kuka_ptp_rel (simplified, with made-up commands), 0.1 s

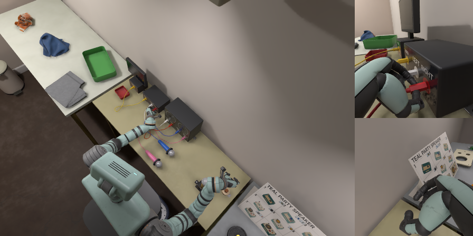R joints 35 13 8 121 40 -136 138, 533 -295 293, 66 30 -69, 26 -95 -17, 13, tips 14 21 90, 14 58 92, 5 36 63. L joints 22 24 -8 71 -18 -71 149, 574 454 32, 71 17 -68, 3 -98 -21, 2, tips 12 -27 90, 15 -46 93, 5 -38 52. Torso joints 303. Base. Camera 73 -238 1464, 36 31 -88, 73 -68 6

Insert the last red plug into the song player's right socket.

R: PTP_REL {A1 0.01, A2 0.03, A3 -0.02, A4 -0.06, A5 -0.02, A6 0.05, A7 0.00}
R: GRIP(13.8)
L: PTP_REL {A1 0.36, A2 -0.10, A3 -0.03, A4 -0.45, A5 -0.09, A6 0.06, A7 0.02}
L: GRIP(0.0)
